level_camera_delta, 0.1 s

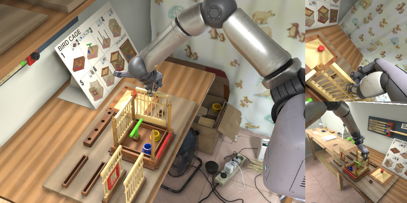R 0 817 956, 2 100 1, 45 -2 89, 2, tips 12 31 105, 22 45 106, 6 47 105, -8 29 54. Base. Camera 1019, 0 67 74, 100 0 0

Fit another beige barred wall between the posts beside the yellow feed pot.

R497500494502505498498t503522491i496489496m498490495r500500500 B500500500
